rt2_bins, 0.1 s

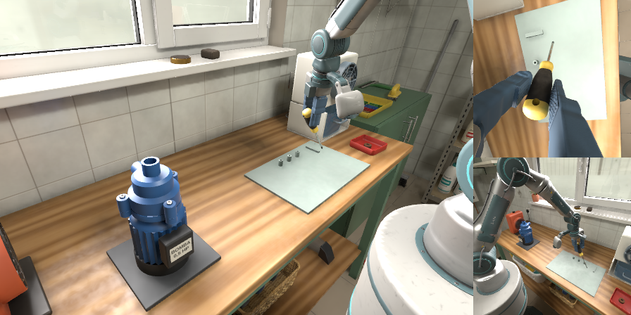R 580 -50 189, 16 -10 -98, -98 6 -17, 32. Base. Camera -127 487 539, 81 -31 -50, -35 -94 3

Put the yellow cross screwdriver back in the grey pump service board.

0 119 126 120 107 129 135 190 128 128 128
